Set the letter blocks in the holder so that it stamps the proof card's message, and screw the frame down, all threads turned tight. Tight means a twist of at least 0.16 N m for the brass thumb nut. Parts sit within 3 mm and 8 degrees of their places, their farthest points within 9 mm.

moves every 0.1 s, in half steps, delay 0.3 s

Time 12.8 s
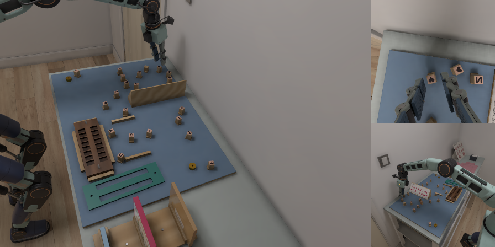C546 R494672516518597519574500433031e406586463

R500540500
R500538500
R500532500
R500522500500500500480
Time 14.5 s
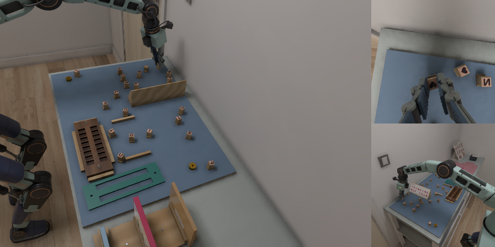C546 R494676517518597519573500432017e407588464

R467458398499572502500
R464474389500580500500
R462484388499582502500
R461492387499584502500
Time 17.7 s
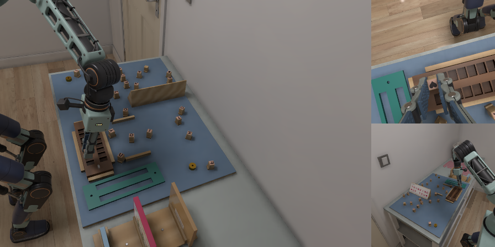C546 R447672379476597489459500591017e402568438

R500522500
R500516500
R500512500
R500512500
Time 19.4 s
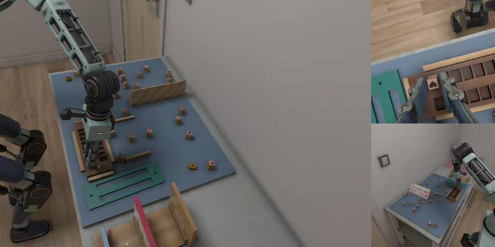C546 R447680379478597489459501591025e404571438

R517488557505432496500
R517496560507426497500
R519500561507422497500
R519500561507422497500
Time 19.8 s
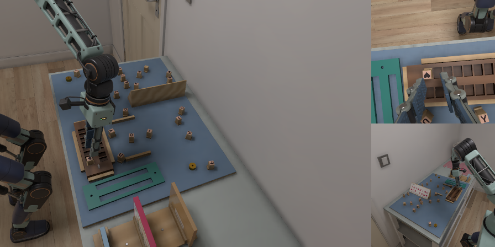C546 R449672385484598485438502579031e398563442

R519498561508422498500
R517500560507424500500
R517502560509422501500
R517502560509422501500
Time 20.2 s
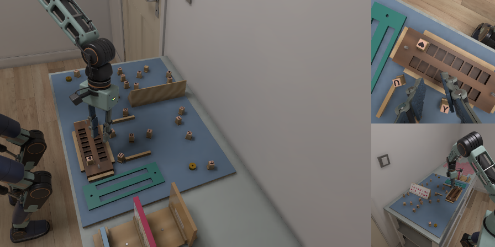C546 R453672399496598483405501531031e391555444

R517502560508422503500
R517502560507424504500
R519502561507422504500
R517504560507424507500
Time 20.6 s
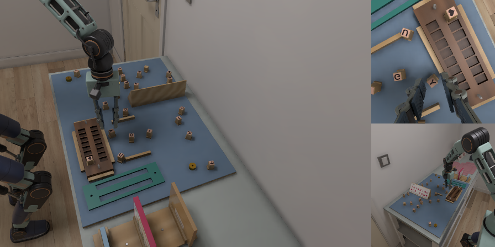C546 R457672412504599489404501472031e387551442

R517504560506424506500
R516506562506424506500
R514506555503430507500
R515508546501444506500
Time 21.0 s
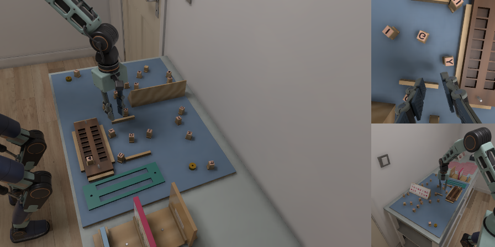C546 R461672426504600496436500423031e387551439

R511510537502458504500
R505512525503472502500
R502510511502486501500
R501504506
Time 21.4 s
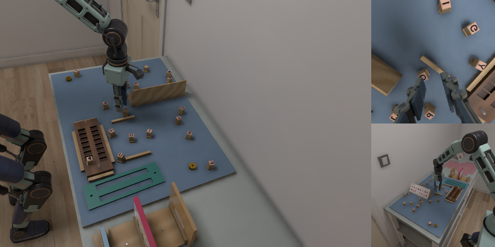C546 R464674438501600499482499402031e391554438

hold
R500500500
hold
hold
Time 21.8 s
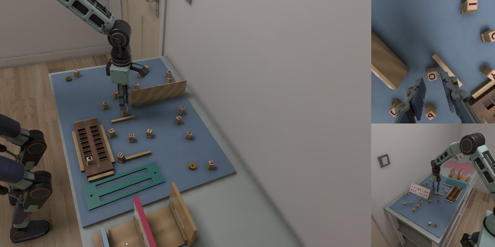C546 R465676441500600500496500400031e393556438

R500518500
R500536500
R502536501
R502524501500500500480
R500512500
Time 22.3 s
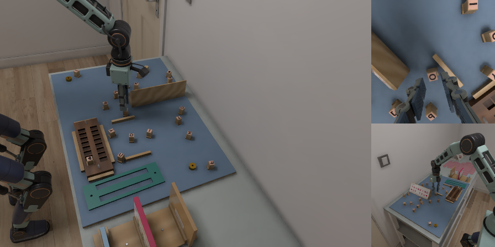C546 R465677441500600500496500400031e393557438

hold
hold
hold
hold
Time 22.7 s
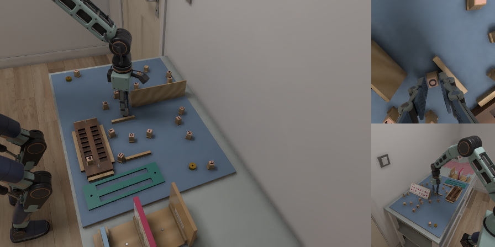C546 R465683441500600500496500400019e396559438

R500498500500500500493
R500488500500500500504
R498476496500502500500
R492464483500508500500
R486460464500518500500
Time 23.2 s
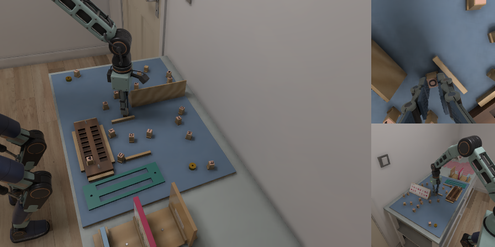C546 R465682441500600500496500400017e396559438

R476464438500534500500
R470474419500546500500
R464480406500552500500
R463484401499556502500
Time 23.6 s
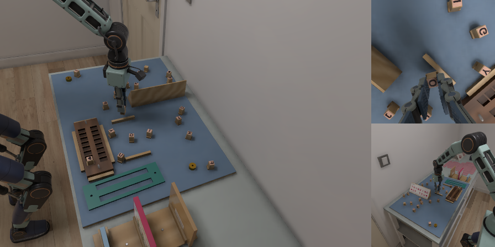C546 R463675436500600500485500401017e392555437

R462488399499558502500
R462492399499558502500
R463492401500558500500
R463494405500554500500
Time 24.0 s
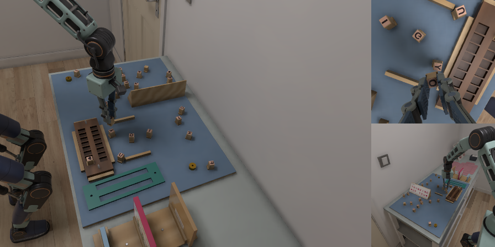C546 R456670415500600500447500415017e386550431

R468498416499546502500
R476502436499536502500
R485508458497524501500
R491510474498512499500
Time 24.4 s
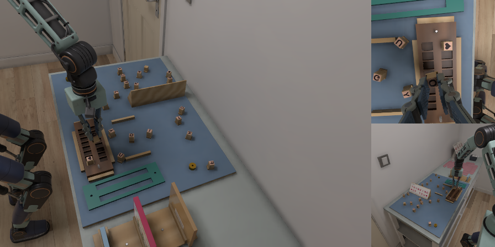C546 R447669393500600501416501445017e383548425

R496508488500504500500
hold
hold
hold
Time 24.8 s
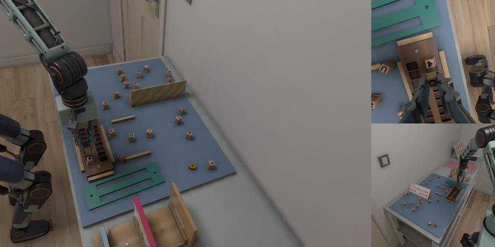C546 R444671384500600500409500459017e384548422

hold
R501514498
R501526498501500498500
R501530498
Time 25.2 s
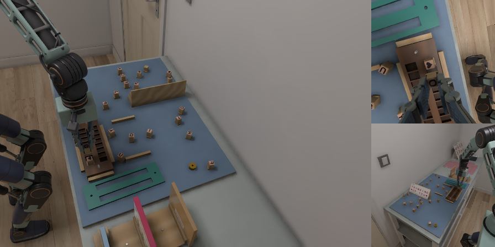C546 R444671384500600500409500459017e384549422

R500526500
R500520500
R500516500
R500514500
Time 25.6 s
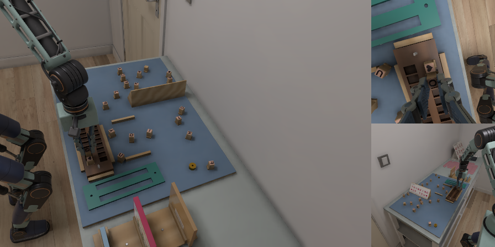C546 R444676384500600501409501459017e386550420

R500514500
R500508500
R500502500
hold
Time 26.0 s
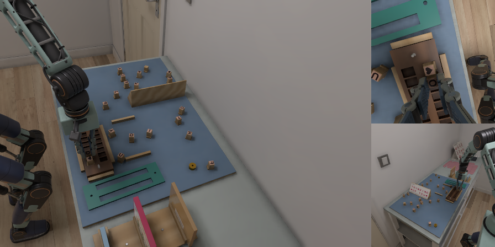C546 R444679384500600501409501459017e388552420

hold
R500502500500500500510
R500502500500500500508
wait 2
R502492501
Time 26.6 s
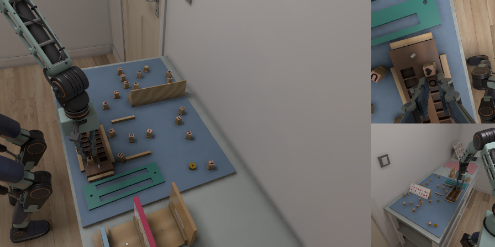C546 R444680384501600501409501459017e388553420

R502482501
R502466504
R505450511500496500500
R516444530500488500500
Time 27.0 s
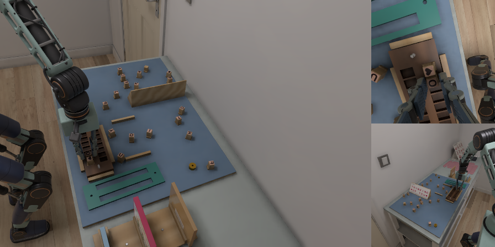C546 R444680384500600501409501459025e388552420

R531448557497476501500
R546460579494466498500
R552472591495462497500
R553480596495458497500
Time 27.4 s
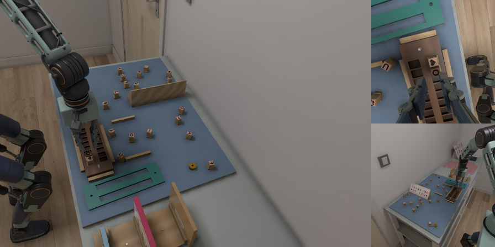C546 R446670387501600501411501455025e384548422

R555486597496456495500
R556492600496454495500
R555496597496454495500
R555498597497456493500
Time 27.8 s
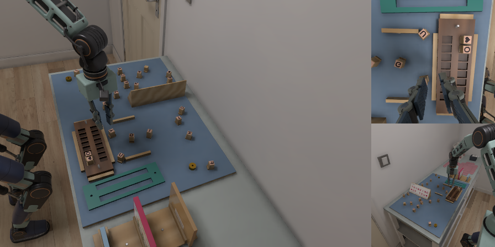C546 R457663406503600497427500432025e383547431

R556498600498456492500
R555498597498454492500
R556500600498454492500
R556502600500454493500
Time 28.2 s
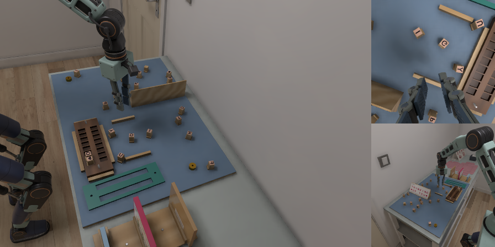C546 R469661429508600496455500411025e386550438

R557502601500454493500
R556504600500454493500
R554506599501456491500
R556508600501454491500
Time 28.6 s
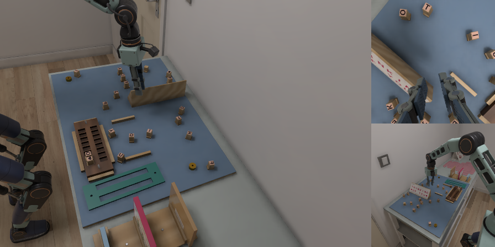C546 R481661451514599499488500401025e391555444

R556512600503454492500
R556518600504456493500
R553524596504460493500
R545532581503466492500
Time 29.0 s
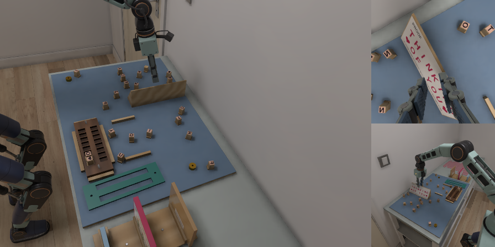C546 R493662473519598504523500403025e399566449

R533542558503476495500
R520544535502486497500
R510538514
R504522505
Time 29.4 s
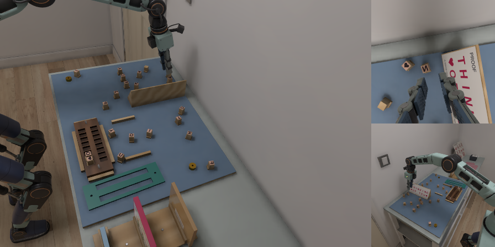C546 R504667493521597512551500414025e408584455

hold
hold
hold
hold
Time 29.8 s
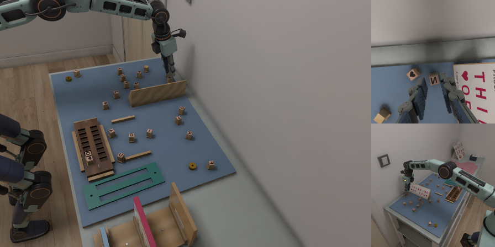C546 R507675498521597514557500418025e411594458

hold
R500520500
R500538500
R500540500
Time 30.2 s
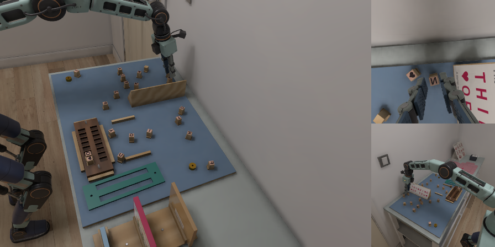C546 R507675498521597514557500418025e411593457

R500524500500500500486
R500510500
hold
hold
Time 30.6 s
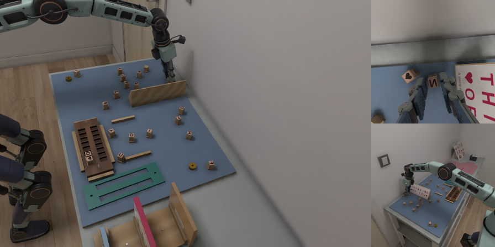C546 R507682498521597514557500417025e411596458

R500500500
R500490500500500500493
R500474500500500500504
R498452499
R494438494
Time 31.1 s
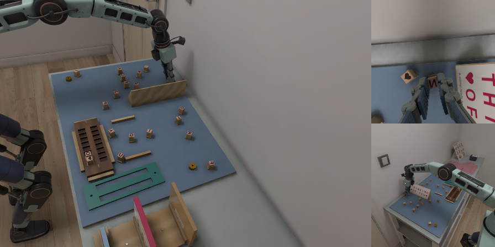C546 R507683498521597514557500417017e412597458

R485426476
R476422457502502501500
R461434433502504501500
R450458413499504502500
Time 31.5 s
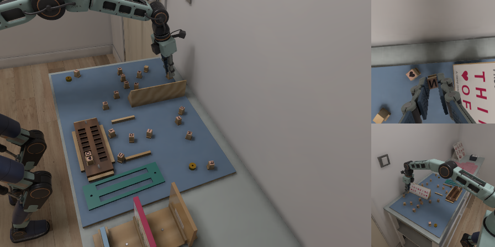C546 R506673497522597514557500417017e410591457

R444478404499504502500
R442490400499506502500
R442500400499506502500
R442506400501506503500
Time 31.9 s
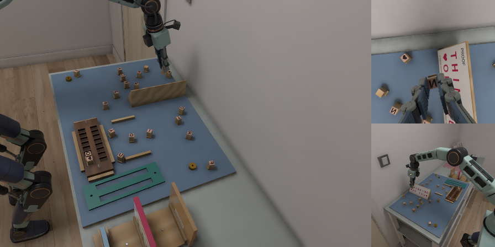C546 R499660484522596514555500416017e402570448

R442508400
R442510403499504502500
R441512402499506502500
R442514400499506502500
